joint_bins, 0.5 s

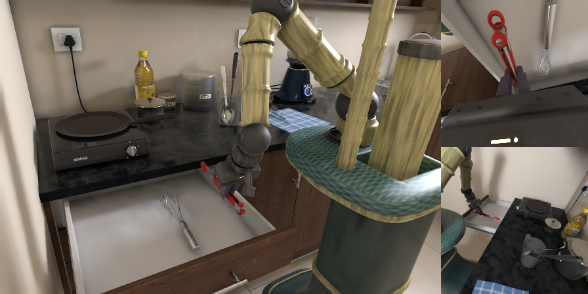R joints -73 45 29 127 102 -46 -10, 120 386 133, 42 2 -91, 4 100 4, 13. Torso joints 674. Camera -504 775 620, 78 -45 -43, -48 -88 4

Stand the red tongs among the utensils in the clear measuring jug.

142 71 133 143 161 127 143 15 128
